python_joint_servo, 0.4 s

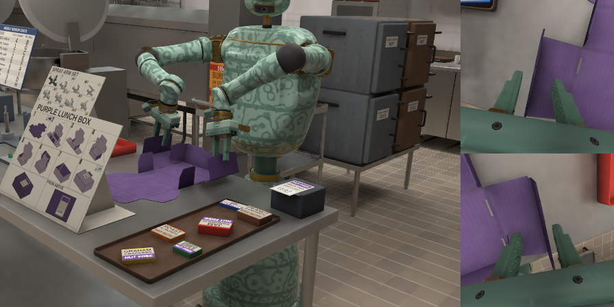R joints 87 27 -101 101 115 -115 114, 433 -158 992, 0 -29 -96, -1 -96 29, 40. L joints 104 22 -124 114 94 -91 121, 435 148 991, 31 28 -91, -1 -96 -29, 40. Torso joints 416. Base. Camera 1675 1295 1498, -72 -64 -28, -67 74 4
right.servo_j([1.522, 0.477, -1.761, 1.756, 2.016, -2.013, 1.985])
right.gripper.move(0.040)
left.servo_j([1.810, 0.385, -2.163, 1.991, 1.649, -1.593, 2.120])
left.gripper.move(0.040)
torso.move(0.416)
base.move(0.000, 0.000, 0.000)

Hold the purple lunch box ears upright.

right.servo_j([1.579, 0.468, -1.732, 1.769, 2.110, -2.061, 2.015])
right.gripper.move(0.041)
left.servo_j([1.879, 0.387, -2.128, 2.027, 1.746, -1.610, 2.121])
base.move(0.000, 0.000, 0.001)
